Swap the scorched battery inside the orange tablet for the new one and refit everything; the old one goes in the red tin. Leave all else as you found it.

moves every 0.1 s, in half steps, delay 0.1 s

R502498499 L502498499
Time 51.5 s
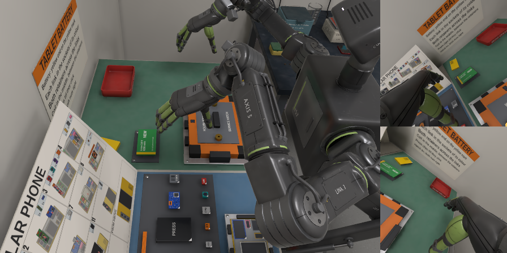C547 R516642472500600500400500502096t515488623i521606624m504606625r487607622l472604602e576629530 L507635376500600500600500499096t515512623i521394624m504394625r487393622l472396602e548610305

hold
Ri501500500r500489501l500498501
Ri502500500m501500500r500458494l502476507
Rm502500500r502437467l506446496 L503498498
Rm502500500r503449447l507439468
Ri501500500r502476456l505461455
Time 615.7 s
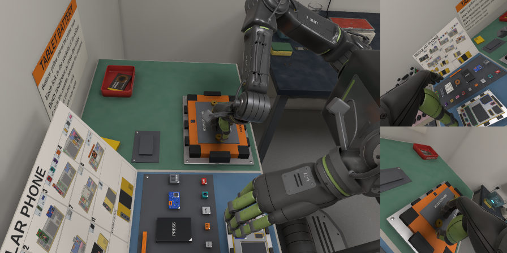C547 R534665398500600500472500596032t515523624i524570625m506570625r490540566l478540559e557586440 L540617308500600500600500504096t515512623i521394624m504394625r487393622l472396602e606606257

Rl501499501
hold
hold
R501476502t500492500i500508500m500508500
R504450502t500486500i500514500m500514500
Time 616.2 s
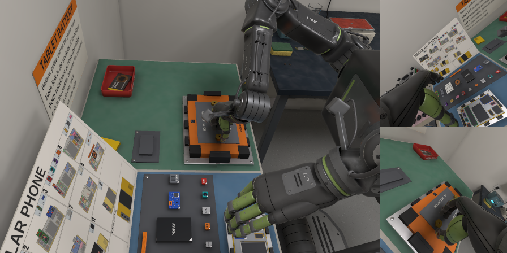C547 R534663398501600500472500596035t515522624i524572625m506572625r490540566l479539560e557585441 L540617308500600500600500504096t515512623i521394624m504394625r487393622l472396602e606606257

R511430507
R521420514
R537418525e544434524
R550424532e555428528
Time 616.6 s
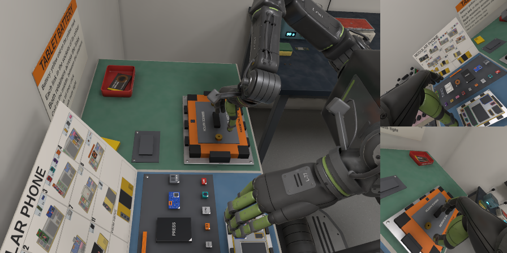C547 R538647401500600500472500596059t515510624i524584625m506584625r490540566l479539560e564574446 L540617308500600500600500504096t515512623i521394624m504394625r487393622l472396602e606606257

R557432534e558432529
R554442534e556444527
R542456528e550456519
R530470520e541466511
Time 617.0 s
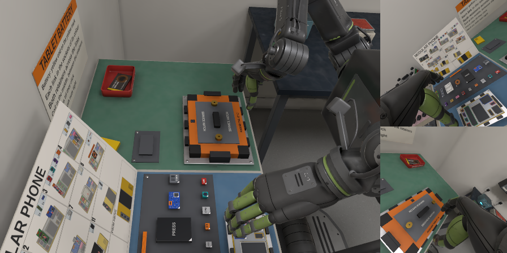C547 R549634407500600500472500596060t515509624i524584625m506584625r490540566l479539560e576561452 L541617308500600500600500504096t515512623i521394624m504394625r487393622l472396602e606606257

R517484509e524478502
hold
R500500503500500500500
hold
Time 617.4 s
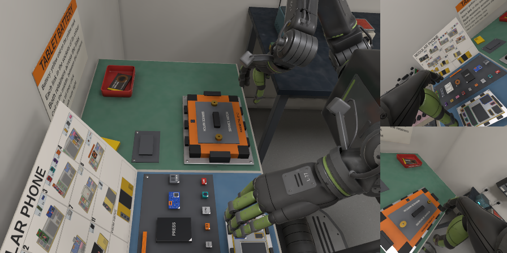C547 R551632408500600500472500596060t515509624i524584625m506584625r490540566l479539560e579559452 L540617308500600500600500504096t515512623i521394624m504394625r487393622l472396602e606606257

hold
hold
R502498503
hold
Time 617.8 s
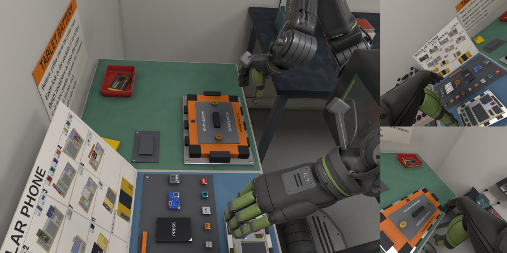C547 R551632408500600500472500596060t515509624i524584625m506584625r490540566l479539560e579559452 L540617308500600500600500504096t515512623i521394624m504394625r487393622l472396602e606606257

hold
hold
hold
hold
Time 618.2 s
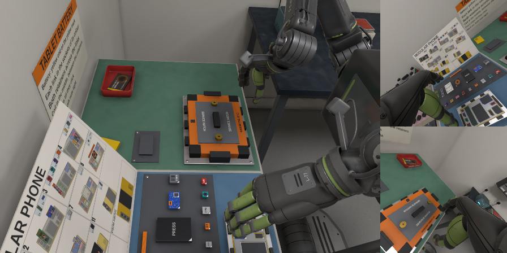C547 R551632409500600500472500596060t515509624i524584625m506584625r490540566l479539560e579559452 L540617308500600500600500504096t515512623i521394624m504394625r487393622l472396602e606606257

done
